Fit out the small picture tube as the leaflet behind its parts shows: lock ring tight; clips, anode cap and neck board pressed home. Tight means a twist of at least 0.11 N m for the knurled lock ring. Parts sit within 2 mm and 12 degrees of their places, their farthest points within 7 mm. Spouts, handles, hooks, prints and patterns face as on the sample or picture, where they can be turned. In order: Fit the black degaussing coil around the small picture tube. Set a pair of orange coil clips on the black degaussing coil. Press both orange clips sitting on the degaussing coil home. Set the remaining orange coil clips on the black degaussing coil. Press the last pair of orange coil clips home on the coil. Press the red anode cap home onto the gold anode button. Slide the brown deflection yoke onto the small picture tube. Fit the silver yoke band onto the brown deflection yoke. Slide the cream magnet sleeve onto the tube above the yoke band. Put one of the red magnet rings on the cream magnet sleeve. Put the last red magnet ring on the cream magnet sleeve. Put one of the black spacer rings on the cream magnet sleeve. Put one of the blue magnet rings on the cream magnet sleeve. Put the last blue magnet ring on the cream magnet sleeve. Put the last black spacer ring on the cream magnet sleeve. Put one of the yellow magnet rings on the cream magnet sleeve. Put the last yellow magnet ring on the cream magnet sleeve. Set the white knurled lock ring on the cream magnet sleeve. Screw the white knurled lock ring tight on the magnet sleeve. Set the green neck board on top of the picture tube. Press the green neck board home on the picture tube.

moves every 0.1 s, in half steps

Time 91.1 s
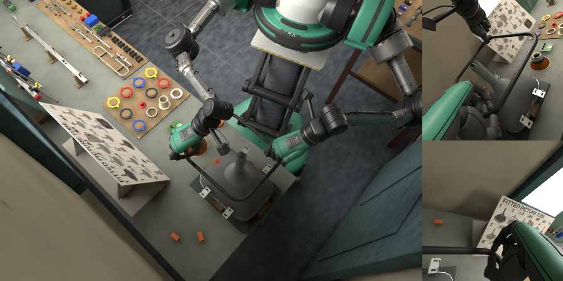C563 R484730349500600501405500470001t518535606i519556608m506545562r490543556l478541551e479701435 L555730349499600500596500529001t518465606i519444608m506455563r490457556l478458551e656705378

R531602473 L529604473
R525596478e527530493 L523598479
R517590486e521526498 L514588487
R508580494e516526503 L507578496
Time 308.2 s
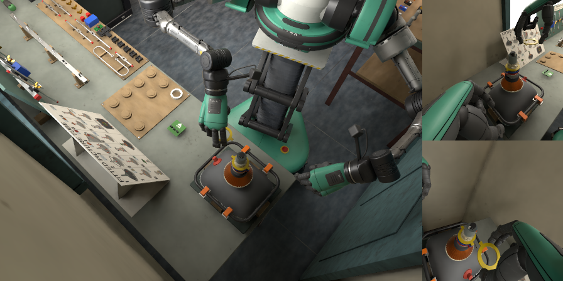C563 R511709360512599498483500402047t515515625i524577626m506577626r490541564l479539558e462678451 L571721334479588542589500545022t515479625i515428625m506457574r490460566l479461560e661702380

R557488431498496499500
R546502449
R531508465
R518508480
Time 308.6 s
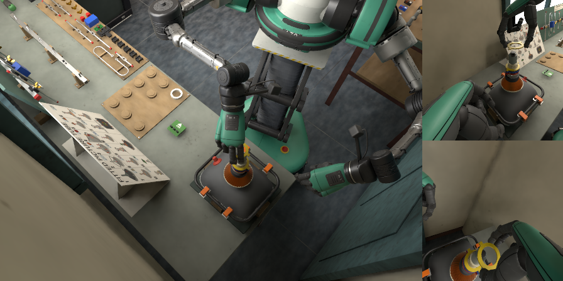C563 R522708346512599498484500401047t515515625i524577626m506577626r490541564l479539558e470677439 L571721334479588542589500545022t515479625i515428625m506457574r490460566l479461560e661702380

hold
hold
hold
hold
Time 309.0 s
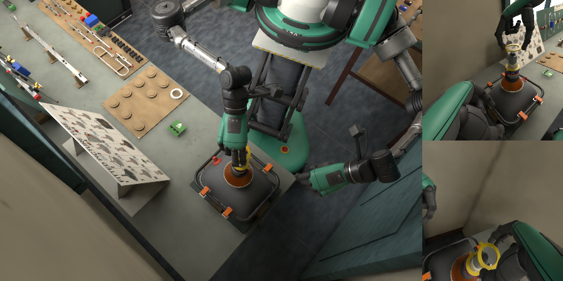C563 R523708345512599498484500401047t515515625i524577626m506577626r490541564l479539558e471678438 L571721334479588542589500545022t515479625i515428625m506457574r490460566l479461560e661702380

R502514501503500505500
R506530500504502507500
R506546500e506506493
R504550501501502502500
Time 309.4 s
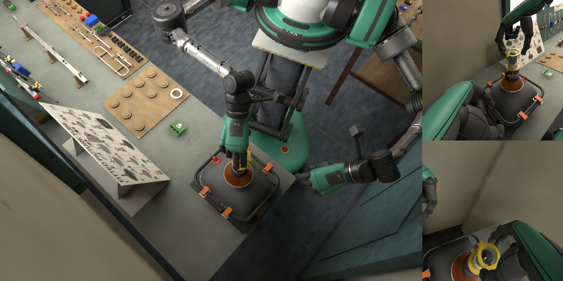C563 R524714345509600499483501401047t515515625i524577626m506577626r490541564l479539558e472679437 L571721334479588542589500545022t515479625i515428625m506457574r490460566l479461560e661702380

R499544502
R501534502
R499518502
R499508502
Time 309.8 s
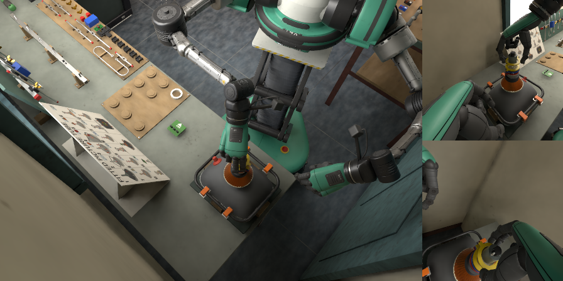C563 R524721345509600500483501401047t515515625i524577626m506577626r490541564l479539558e471681437 L571721334479588542589500545022t515479625i515428625m506457574r490460566l479461560e661702380

R500502500
R501502498
hold
R502500499
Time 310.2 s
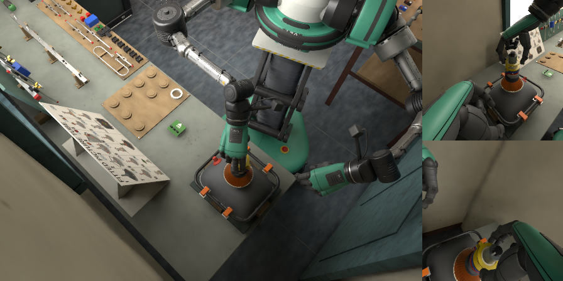C563 R524722345509600499483501401047t515515625i524577626m506577626r490541564l479539558e472682437 L571721334479588542589500545022t515479625i515428625m506457574r490460566l479461560e661702380

R503500503
hold
R499500504
R498502501
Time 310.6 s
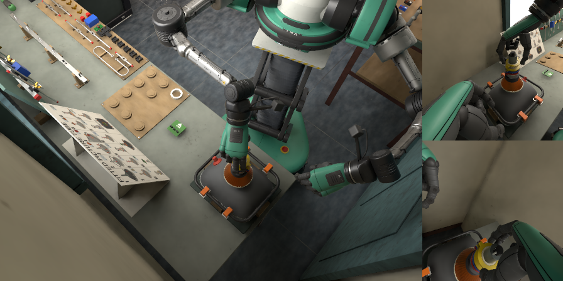C563 R524722345509600499483501401047t515515625i524577626m506577626r490541564l479539558e471682438 L571721334479588542589500545022t515479625i515428625m506457574r490460566l479461560e661702380

R498510499
R500516500
R500518500
R500516500
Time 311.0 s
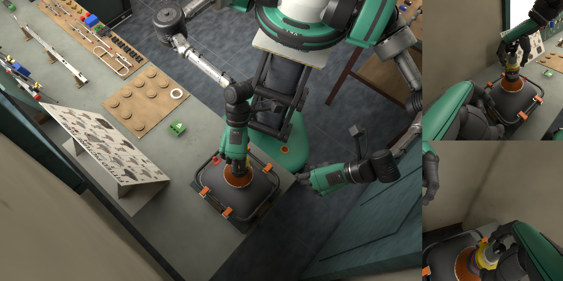C563 R524724345509600499483501401047t515515625i524577626m506577626r490541564l479539558e471683438 L571721334479588542589500545022t515479625i515428625m506457574r490460566l479461560e661702380

R500510500
hold
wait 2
Lt500503500i500495501m500500504
Lt500513501i500484502m499497520
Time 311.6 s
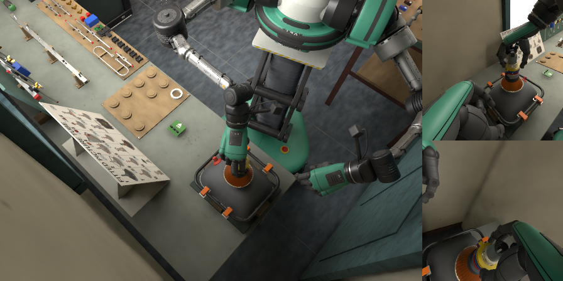C563 R524726345509600499483501401047t515515625i524577626m506577626r490541564l479539558e471684438 L571721334479588542589500545023t515479625i515427625m506457575r490460566l479461560e661702380

Lt500525500i503477501m499475542
Lt500528498i507474498m499451543
Lt500521497i506482497m501442528
Li505490498m501463508
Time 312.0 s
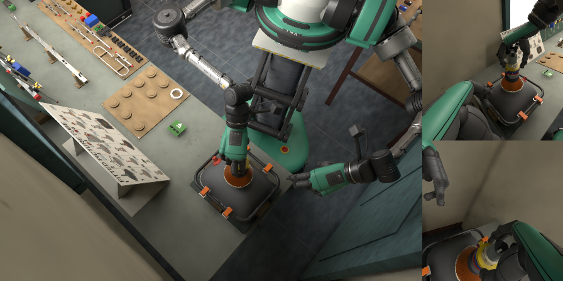C563 R524726345509600499483501401047t515515625i524577626m506577626r490541564l479539558e471684438 L571721334479588542589500545078t515505624i520400626m505423622r490460566l479461560e661702380

Lm501481501
Li502499500
hold
hold
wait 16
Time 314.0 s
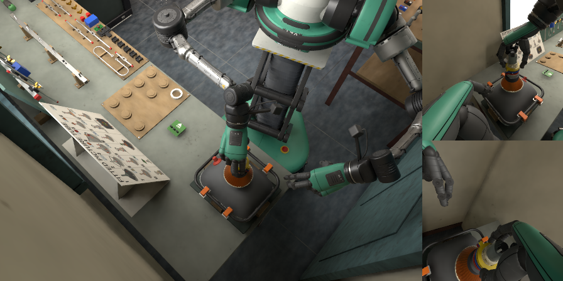C563 R524726345509600499483501401047t515515625i524577626m506577626r490541564l479539558e471684438 L571721334479588542589500545096t515512623i524394624m506394625r490460566l479461560e661702380

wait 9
Rt501501500m500499500 Lt500491502i500503501m500503500
Rt500501500 Lt500486502i500509501m500509500
Rt500499500i500501500m500501500 Lt500484501i500511501m500512500
Rt500498500i500502500m500502500 Lt500488500i500512500m500512500
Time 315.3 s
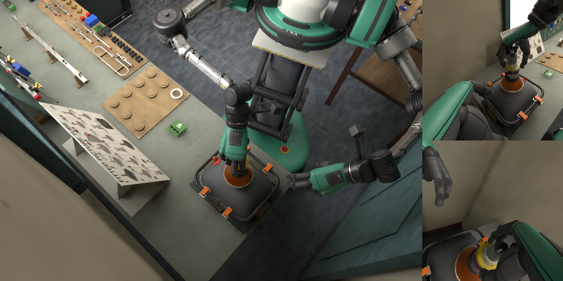C563 R524726345509600499483501401049t515514625i524578626m506578626r490541564l479539558e471684438 L571721334479588542589500545078t515497625i524405626m506404625r490460566l479461560e661702380

Rt500498500i500503500m500503500 Lt500492500i500511500m500512500
Rt500497500i500503500m500503500 Lt500496500i500504500m501505500
Rt500495500i500506500m500506500r500500501l500500501 Li500504500m501505500
Rt500496500 Lt500494500i500501500m500501500
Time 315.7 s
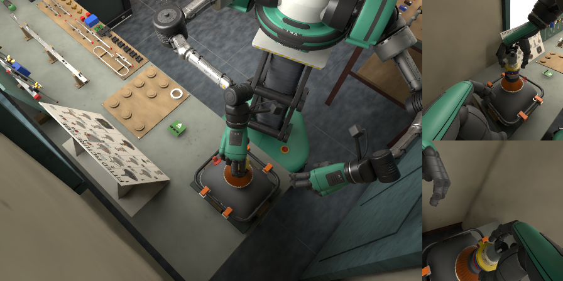C563 R524726345509600499483501401055t515511625i524582626m506582626r490541564l479539558e471684438 L571721334479588542589500545065t515492625i524412626m507412625r490460566l479461560e661702380

Ri500503500r500500502 Lt501481498i499507500m500507499r500500498l500499498
Rm500500499l500500501 Lt500498500i500501500m500502500r499500500l501500500
R499496502 Lt500506500i500501500r500500501
R495486503502498501500 L494500500504498501500r500500501l500500501
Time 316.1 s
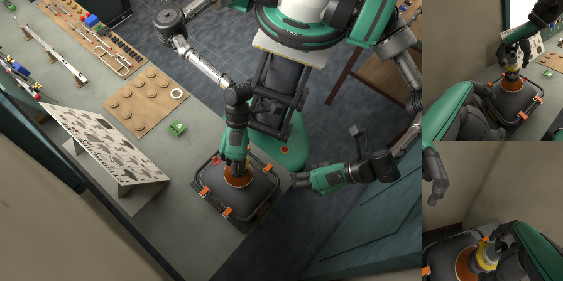C563 R524725345509600500483501401060t515509625i524585626m506584625r490541566l478539559e471684438 L571721334479588542589500546057t515488624i523415626m506416625r490460566l479461559e661702380

R486472504500496500500 L486502498510498503500
R463468514499488502500 L480504496515498504500
R440474528499482502500 L474504497517498505500
R429498552499476502500e448500572 L470506496519498506500
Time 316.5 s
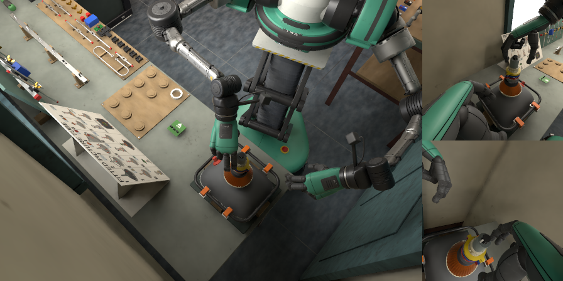C563 R515720349508600500493501400060t515509625i524585626m506584625r490541566l478539559e467682443 L567722334475582551588498547061t515491624i523415626m507416625r490460566l478461560e657704378

R431522572499472502500e445508590 L470506497521498508500
R441542583499472502500e451518596 L470506497521498508500
R448546585499472502500e458516600 L470504496521498506500
R452554586499474502500e467514601 L470506496521496506500
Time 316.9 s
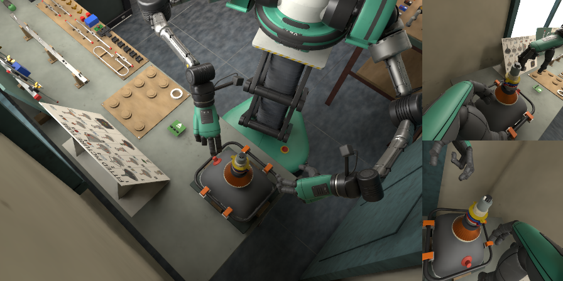C563 R503728366506600501513500401060t515509625i524585626m506584625r490541566l478539559e457684462 L560723333471572563588495547061t515491624i523415626m507416625r490460566l478461560e650706376

R452556586499474502500e476512599 L470506496521496506500
R455556585499476502500e482506597 L472506496521496508500
R457556585499476502500 L471506498521498506500
R457556585499476502500 L470506497521498506500
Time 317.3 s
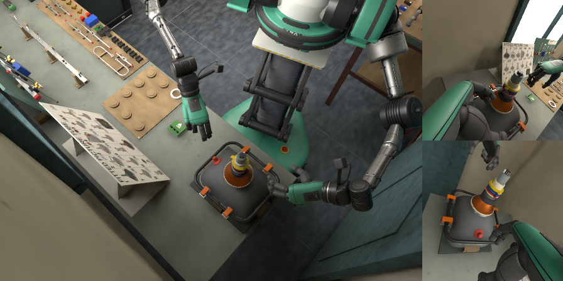C563 R494740384504600500530499405060t515509625i524585626m506584625r490541566l478539559e453686483 L554724333466560572587491548061t515491624i523415626m507416625r490460566l478461560e643708375

R457558585501476502500 L470506496519498506500
R457558585501476502500 L470506496519496507500
R457558585499476502500 L470506496521496508500
R458556588499476502500 L470506496521498506500
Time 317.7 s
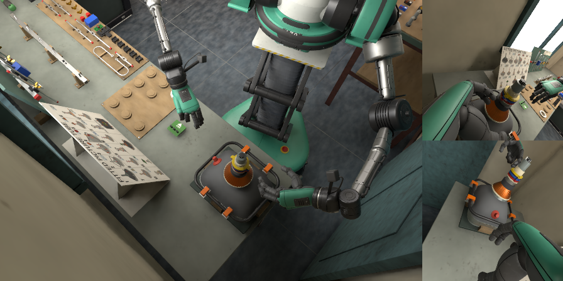C563 R485752402503600501546499411060t515509625i524585626m506584625r490541566l478539559e454684500 L548725332462547580587489548061t515491624i523415626m507416625r490460566l478461560e635709374

R458556588499478502500 L471506498521498506500
R458554588501478502500 L471508498521496506500
R457554590501478502500 L470508497521496508500
R457552590499478502500 L470506497521498508500
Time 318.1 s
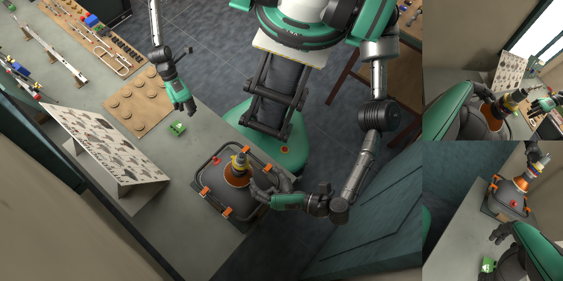C563 R477763420502600501559500419060t515509625i524585626m506584625r490541566l478539559e457680512 L541726332458532585587486548061t515491624i523415626m507416625r490460566l478461560e627710374

R457552590499480504500 L470506497521498506500
R459550592499480504500 L470506497521496506500
R461546591501482502500 L470508497521496506500
R466538582501484502500 L472506496519498506500
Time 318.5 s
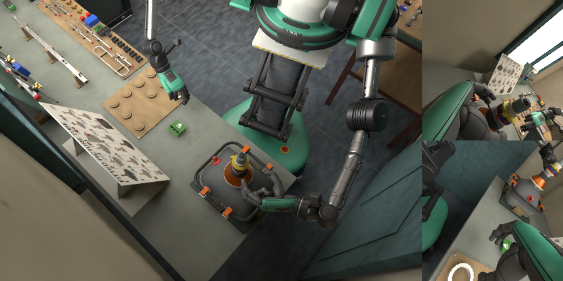C563 R469773439500600501569500428060t515509625i524585626m506584625r490541566l478539559e461676520 L535727331456517588586482547061t515491624i523415626m507416625r490460566l478461560e618709374

R472532569499486502500e512496524 L476504497517498505500
R479524550499490502500 L482504499512498503500
R487514532500494500500 L487504501508498502500
R494506515
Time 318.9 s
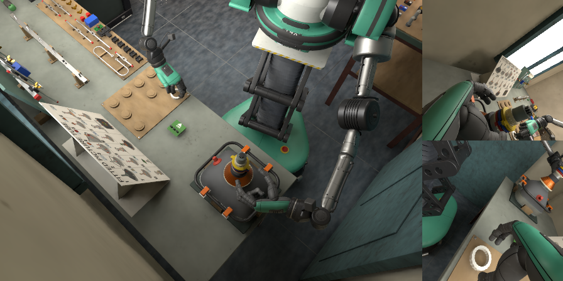C563 R465777448500600500573500432060t515509625i524585626m506584625r490541566l478539559e463676523 L531727331454509589586481546061t515491624i523415626m507416625r490460566l478461560e611707374

L498500499502500501500
hold
hold
R502508499 L494502513
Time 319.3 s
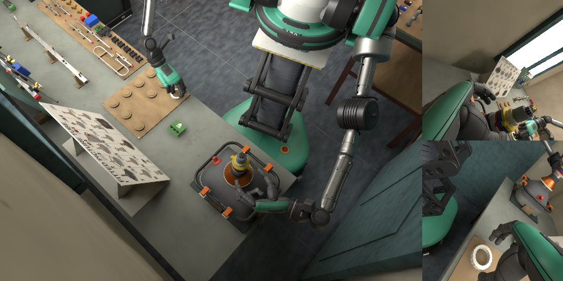C563 R465777448500600500573500432060t515509625i524585626m506584625r490541566l478539559e463676523 L531727331454508589587481546061t515491624i523415626m507416625r490460566l478461560e610706374

R504516499 L488504528498498501500
R506526502 L480506540
R504528501 L479504544
R502526501 L480502540
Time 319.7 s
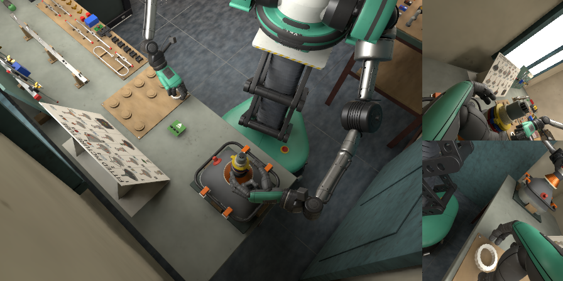C563 R466783448500600500573500432060t515509625i524585626m506584625r490541566l478539559e461677521 L527728339454509588586482547061t515491624i523415626m507416625r490460566l478461560e617715377

R500518500 L485502531
R498510499 L491500518
hold
hold
hold
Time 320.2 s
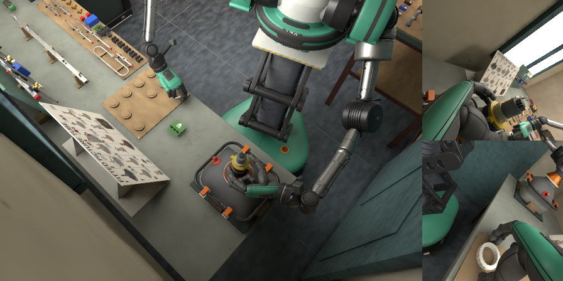C563 R466785448500600500573500432060t515509625i524585626m506584625r490541566l478539559e461678520 L525728342454509588586482547061t515491624i523415626m507416625r490460566l478461560e619718379

Rt500504499i500495499m500495500
Rt500509499i500490499m500489500
Rt500511500i500489500
Rt500504500i500498500m500499500r500500499
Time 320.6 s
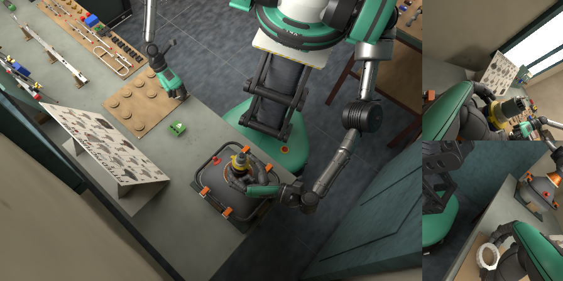C563 R466785448500600500573500432045t515515624i524576625m506576625r490541566l478539559e461678520 L525728342454509588586482547061t515491624i523415626m507416625r490460566l478461560e619718379

Rt500503500i499500500m500500499r500500497l501500498
Rt500505500i499499500m500498500
R502492501t500504500i500497500r500500497l500500497
R502476499m500497500r500500497
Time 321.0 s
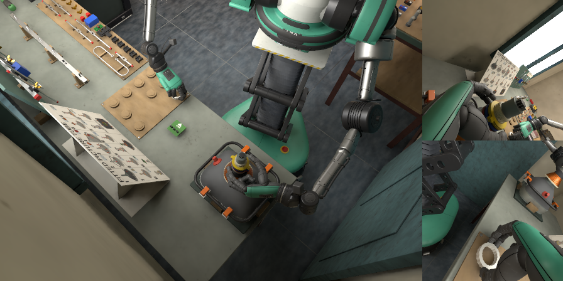C563 R466784448500600500573500432045t515516625i524576625m506576626r490541563l479540557e461678520 L525728342454509588586482547061t515491624i523415626m507416625r490460566l478461560e619718379

R511458484500496500500m500497499l500500498
R525446464500492500500t500504499
R538438442500488500500l500501499
R544432427500486500500
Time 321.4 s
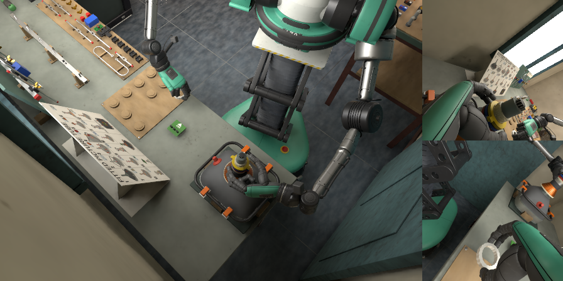C563 R470774442500600500577500436045t515516624i524576625m506576625r490541561l479540555e461677521 L525728342454509588586482547061t515491624i523415626m507416625r490460566l478461560e619718379

R546430420500484500500
R549430416500482500500
R549432416501482498500
R547432418501482498500
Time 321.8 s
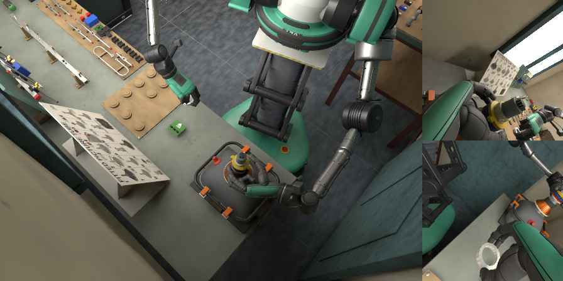C563 R481758423500600501585500447045t515516624i524576625m506576625r490541561l478540555e457680512 L525728342454509588586482547061t515491624i523415626m507416625r490460566l478461560e619718379

R547432418500482500500
R547432416500482500500
R547432416500484500500
R547432416498484499500e491508408
